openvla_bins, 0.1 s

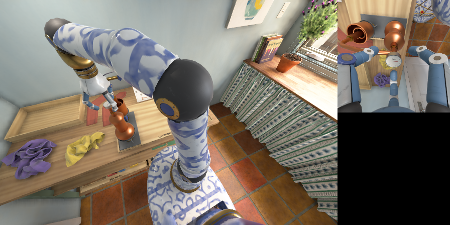R -261 -36 479, -4 59 80, -8 80 -60, 69, tips 0 -43 147, 36 21 147, -37 21 147. Base. Camera 713, 0 -61 -80

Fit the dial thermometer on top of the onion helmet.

128 128 128 128 128 128 162 128 128 128 128 128 128 128 128 128 128 128 128
